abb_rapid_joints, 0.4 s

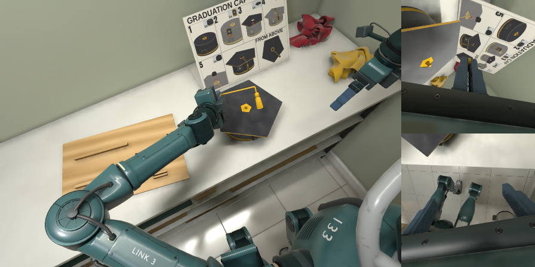R joints 105 57 -78 112 -66 96 -142, 394 -193 251, 1 25 -97, 39 -89 -23, 110. L joints 109 51 -116 117 -140 32 3, 557 114 182, 74 -45 -50, 61 11 79, 4. Torso joints 305. Base. Camera 139 246 754, 47 -7 -88, -28 -96 -7
T_ROB_R: MoveAbsJ [104.7,56.8,-78.5,112.1,-65.9,95.6,-142.3], vmax, fine, tool0;
T_ROB_R: g_MoveTo 110.0;
T_ROB_L: MoveAbsJ [109.3,50.7,-115.8,116.6,-139.7,32.1,2.7], vmax, fine, tool0;
T_ROB_L: g_MoveTo 4.1;
Set_torso [305.0];
Set_base [0.0,0.0,0.0];

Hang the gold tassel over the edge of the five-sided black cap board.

T_ROB_R: MoveAbsJ [102.3,48.2,-78.0,105.3,-66.8,91.3,-147.2], vmax, fine, tool0;
T_ROB_R: g_MoveTo 59.3;
T_ROB_L: MoveAbsJ [106.0,48.0,-113.4,113.6,-146.9,22.2,-5.3], vmax, fine, tool0;
T_ROB_L: g_MoveTo 0.5;
Set_base [-0.1,0.1,0.0];
